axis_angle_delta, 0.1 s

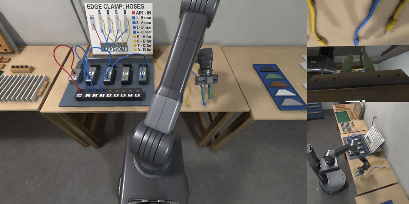R 379 -299 879, -70 -10 -70, 15 -99 0, 26. Base. Head 0 55. Camera -96 -2 1514, 57 0 -82, 0 -100 0

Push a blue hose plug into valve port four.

position: 0.1 0.0 -0.8; rotation: 0.05 -0.50 0.87 0.2
base: 0.0 0.0 0.0
